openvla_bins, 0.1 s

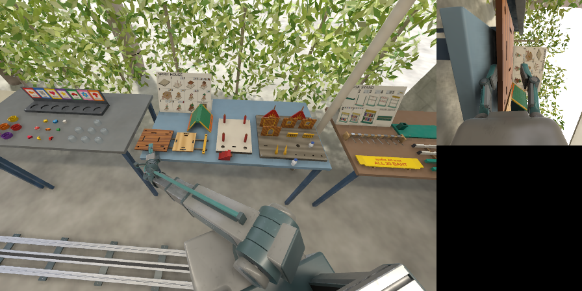R -436 20 1117, -27 -66 70, -5 -72 -69, 44. Base. Camera 909, 0 -61 -79

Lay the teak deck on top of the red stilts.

128 127 129 128 128 128 118 128 128 128
